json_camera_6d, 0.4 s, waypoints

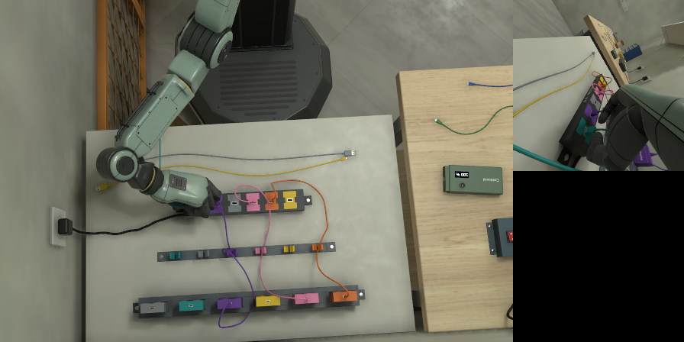R -144 89 1374, 11 56 82, 99 -8 -8, 9, tips 22 36 128, 23 76 130, 7 52 89, -13 48 80. Base. Camera 2269, 0 -20 -98
{"arm": {"position": [-0.144, 0.089, 1.374], "rotation": [-0.016, -0.828, 0.560, 0.994, -0.076, -0.084], "gripper": 0.009, "thumb": [0.022, 0.036, 0.128], "index": [0.023, 0.076, 0.130], "middle": [0.007, 0.052, 0.089], "ring": [-0.013, 0.048, 0.080]}, "base": [0.000, 0.000, 0.000]}

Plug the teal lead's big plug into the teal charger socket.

{"arm": {"position": [-0.145, 0.092, 1.374], "rotation": [-0.017, -0.828, 0.561, 0.994, -0.077, -0.084], "gripper": 0.002, "thumb": [0.022, 0.040, 0.128], "index": [0.024, 0.069, 0.130], "middle": [0.007, 0.053, 0.090], "ring": [-0.013, 0.048, 0.080]}, "base": [0.000, 0.000, 0.000]}
